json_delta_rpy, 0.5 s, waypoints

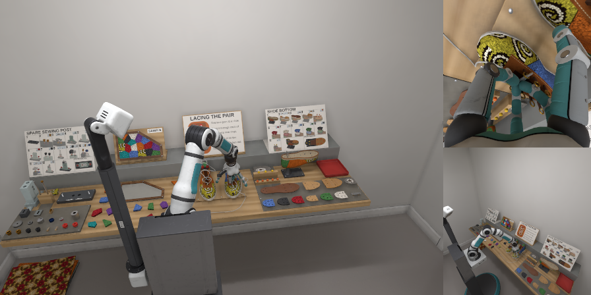R 565 -282 93, 20 -3 -98, 93 -30 20, 0, tips 0 -8 131, 89 -29 145, 5 9 133, -5 4 134, -90 -30 145. Base. Camera -838 -131 1203, 85 -6 -53, -10 -99 -5

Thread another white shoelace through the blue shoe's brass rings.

{"arm": {"position": {"x": 0.4, "y": 4.0, "z": -4.0}, "rotation": {"roll": 1.0, "pitch": -6.9, "yaw": 0.6}, "thumb": {"thumb_x": 0.0, "thumb_y": 2.3, "thumb_z": -1.2}, "index": {"index_x": 0.1, "index_y": 0.0, "index_z": -0.2}, "middle": {"middle_x": -2.1, "middle_y": -4.0, "middle_z": -3.1}, "ring": {"ring_x": 4.2, "ring_y": -2.7, "ring_z": -3.3}, "little": {"little_x": -0.4, "little_y": 0.2, "little_z": -0.2}}, "base": {"forward": 0.0, "left": -0.6, "turn_left": 0.0}}
